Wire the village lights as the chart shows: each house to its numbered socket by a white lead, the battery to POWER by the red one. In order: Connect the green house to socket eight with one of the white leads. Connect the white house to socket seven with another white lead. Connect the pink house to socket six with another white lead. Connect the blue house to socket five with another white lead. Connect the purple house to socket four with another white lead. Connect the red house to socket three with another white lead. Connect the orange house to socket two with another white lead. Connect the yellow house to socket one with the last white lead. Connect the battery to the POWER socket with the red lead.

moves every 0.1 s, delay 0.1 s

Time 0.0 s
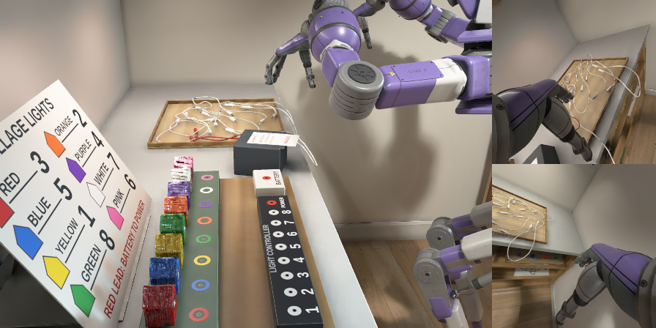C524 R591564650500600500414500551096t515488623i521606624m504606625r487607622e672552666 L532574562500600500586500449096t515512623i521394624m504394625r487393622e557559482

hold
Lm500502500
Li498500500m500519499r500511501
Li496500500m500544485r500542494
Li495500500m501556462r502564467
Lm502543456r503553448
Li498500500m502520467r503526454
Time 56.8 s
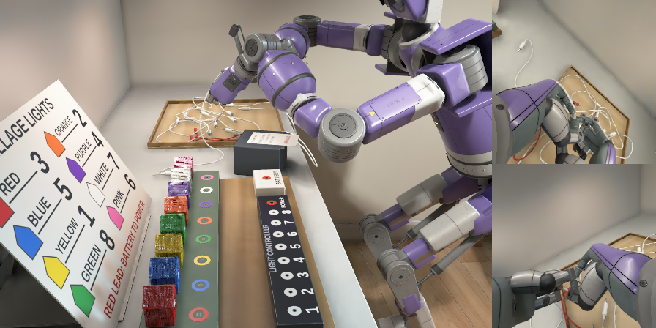C524 R483583560455558432416500555000t517536606i519555607m507545562r490543556e552552649 L482580561483544588565438544005t517471607i519446608m507457574r490460566e551584483

Lt501486494i502510492m500500497r500500497
Lt502479489i503516487
Lt502478488i504519486m500500497r500500497
Lm500500497r500500497
Lt502479487i504521485m500500497
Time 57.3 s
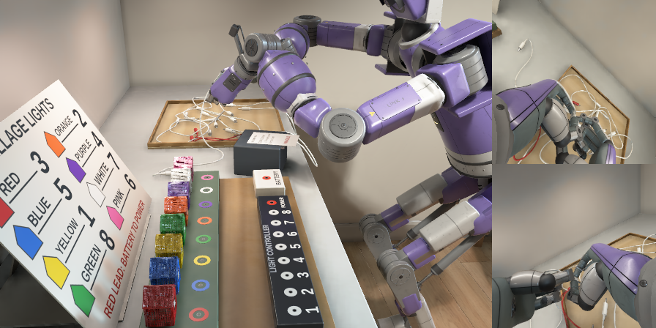C524 R483583560455558432416500555000t517536606i519555607m507545562r490543556e552553649 L482580561483544588565438544000t518466607i519445608m507457571r490460563e551584483

Lt503478486i505522484m500500497r500500497
Lm500500497r500499497
hold
Rt502514493i504485489 Li505522483m500500497r500499497
Rt500505498i501494497
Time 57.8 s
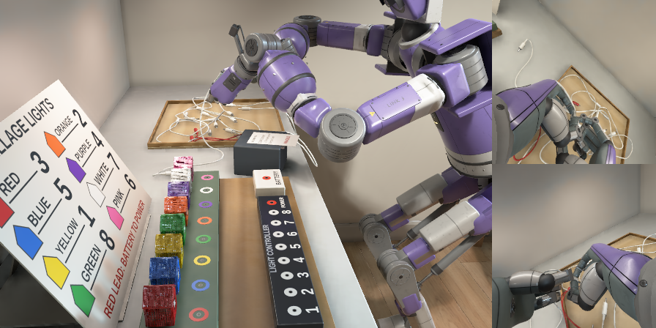C524 R483583560455558432416500555000t517536606i519555607m507545562r490543556e552553649 L482580561482544588565438544000t518466607i519446609m507456566r490459558e551584483

Rt500499500i500501500
Rt500499500 Lm500499498r500499499
Rt500498500i500502500
Rt500497501i500502499
Rt500494500i499507500m500499502r500499502
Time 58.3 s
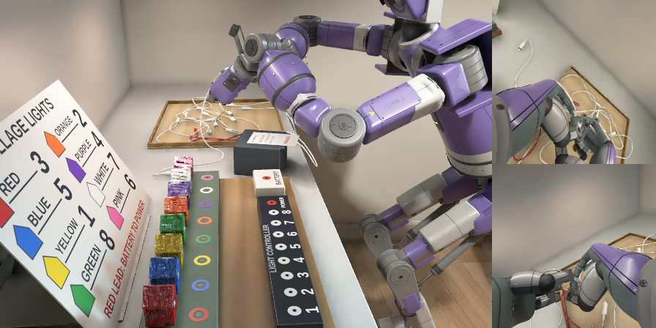C524 R483583560455558432416500555003t517534607i519557608m507545562r490543556e552552649 L482580561483544588565438544001t518466607i519446609m507455563r490458556e551584483

Rt499488499i498514499m500498506r500499505
Rt499486500i498517500m500498507r500499505
Rt498484506i497517504m500499507r500499506
Rt498489505i498512505m500500506r500499505
Rt499494503i499506504r500499504
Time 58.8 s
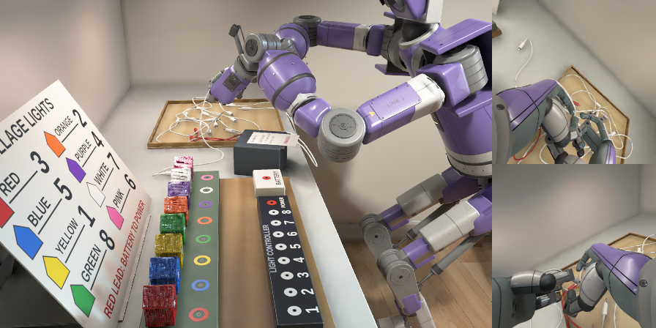C524 R483583560455558432416500555029t516516610i516577609m507543570r490541562e552553649 L482580561483544588565438544001t518466607i519446609m507455563r490458556e551584483

Rm500500503
Rr500500501
Rr500500501
hold
R500499500 L499499497
R502497503 L492497484499500502500
R504495506 L485493470496499506500
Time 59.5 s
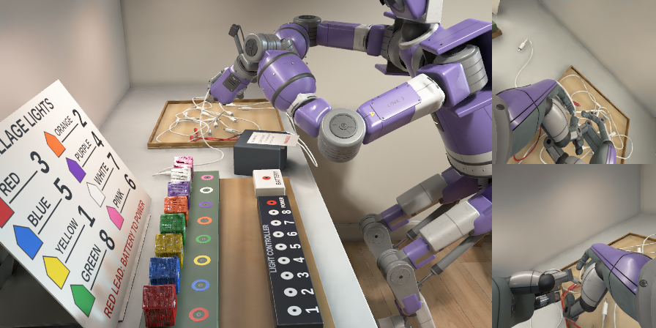C524 R483583560455558432416500555035t515512611i515581612m507543574r490540566e552552649 L482580560483544588566438544001t518466607i519446609m507455563r490458556e551584483

R506493508 L489488465491497514500
R507491510 L498484466486495522500
R508490512 L504483468483494526500
R509489513 L504482466482493527500e515496470
R510489512e511490511 L503481459483493522500
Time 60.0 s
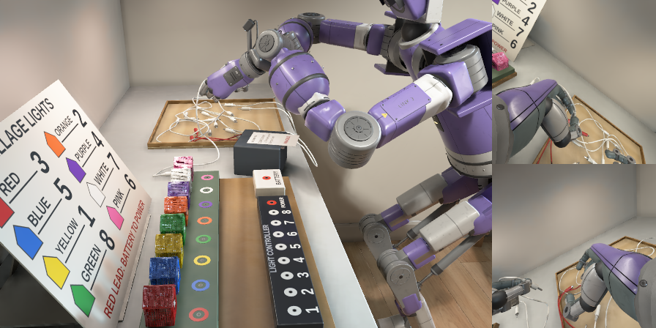C524 R487579565455558432416500555035t515512611i515581612m507543574r490540566e555551654 L478573542460552576577473558001t518466607i519446609m507455563r490458556e555583472

R510488512e512490512 L503479451485492516500
R511487513501500499500 L503479443489490508500
R512488512502500499500 L502482442494489501500
R512488512502500499500 L501484440496489497500
R512489511502500498500 L501488440497489495500e517484477
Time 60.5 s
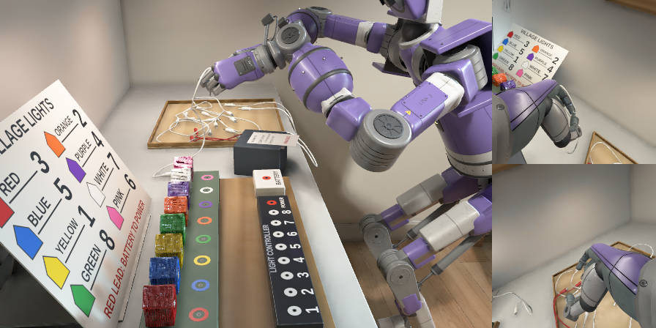C524 R493572572456559433416500555035t515512611i515581612m507543574r490540566e562546661 L479563511439558555567500574001t518466607i519446609m507455563r490458556e566576455

R513487511502499498500 L501491438497488495500e518484478
R513487511503499499500 L502493439497487496500e518488481
R512488512503500499500 L502497438497487496500e518491483
R512488511502500498500 L501501439497487496500e517491485
R512488511 L501505438498487496500
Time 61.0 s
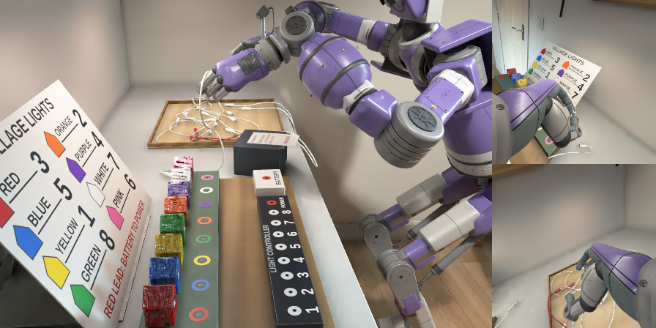C524 R499567578457563435416499555035t515512611i515581612m507543574r490540566e568543664 L479560482434564539551499586001t518466607i519446609m507455563r490458556e573571446

R512488511502499499500 L501508438498486496500
R512488511503500499500 L502511440498486496500
R512487511502500498500 L501514441498486496500
R512488511502499498500 L501517442499486497500e512499493
R512488511502499499500 L501521442499486497500e510498494
